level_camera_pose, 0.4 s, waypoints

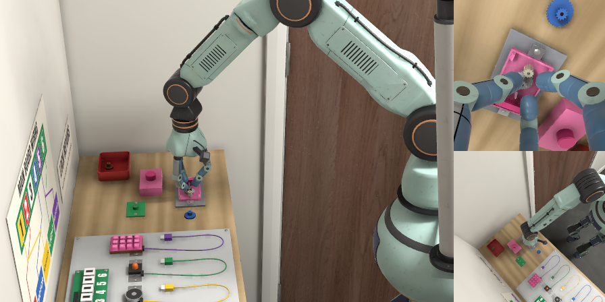R -101 997 1509, 1 100 1, -100 1 -1, 17, tips 0 -16 147, 14 8 147, -15 8 147. Base. Camera 1050, 0 52 86, 100 1 0
R475749627501600501400501499017t500500500i500500500m500500500 B500500500

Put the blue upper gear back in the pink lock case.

R476751611501600500403501477017t500500499
